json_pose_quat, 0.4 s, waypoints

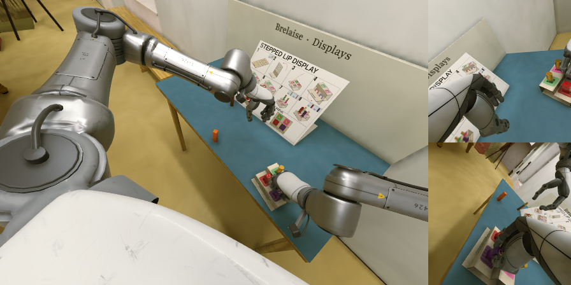R 402 -75 73, 18 -9 -98, 58 82 3, 15, tips 16 35 134, 25 66 136, 7 67 135, -11 61 131. L 591 100 192, 0 0 -100, -58 81 0, 38, tips 14 -24 134, 25 -78 135, 6 -77 135, -12 -78 132. Base. Camera 120 35 647, 51 28 -81, 48 -88 0
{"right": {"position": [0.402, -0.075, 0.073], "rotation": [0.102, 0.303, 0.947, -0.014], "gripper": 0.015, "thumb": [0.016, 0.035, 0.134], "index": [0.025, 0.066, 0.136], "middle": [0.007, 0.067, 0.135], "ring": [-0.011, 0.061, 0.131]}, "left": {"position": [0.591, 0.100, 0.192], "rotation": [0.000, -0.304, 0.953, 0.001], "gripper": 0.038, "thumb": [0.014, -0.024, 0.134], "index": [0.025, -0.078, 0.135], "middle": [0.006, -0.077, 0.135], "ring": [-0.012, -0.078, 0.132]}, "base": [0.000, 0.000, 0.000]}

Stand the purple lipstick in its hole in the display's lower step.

{"right": {"position": [0.402, -0.075, 0.071], "gripper": 0.018, "thumb": [0.016, 0.034, 0.134], "index": [0.025, 0.067, 0.136], "middle": [0.007, 0.068, 0.136], "ring": [-0.011, 0.062, 0.131]}, "left": {"index": [0.025, -0.077, 0.136], "middle": [0.006, -0.078, 0.135], "ring": [-0.012, -0.079, 0.132]}}
